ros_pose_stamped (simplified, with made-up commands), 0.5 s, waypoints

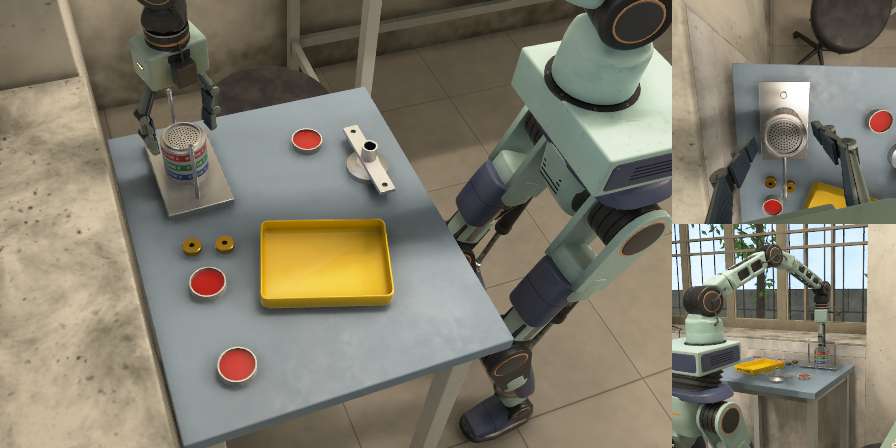R 654 -173 105, 0 0 -100, -95 -32 0, 92. Base. Camera 733 699 929, -24 -58 -78, -95 32 5
pose: {position: {x: 0.6540, y: -0.1728, z: 0.1054}, orientation: {x: 0.811, y: -0.585, z: 0.003, w: 0.000}}
gripper: {position: 0.0922}
base: {forward: 0.0000, left: 0.0000, turn_left: 0.000}

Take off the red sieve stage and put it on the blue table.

pose: {position: {x: 0.6544, y: -0.1724, z: 0.0961}, orientation: {x: 0.811, y: -0.585, z: 0.003, w: 0.000}}
base: {forward: -0.0001, left: 0.0001, turn_left: 0.000}
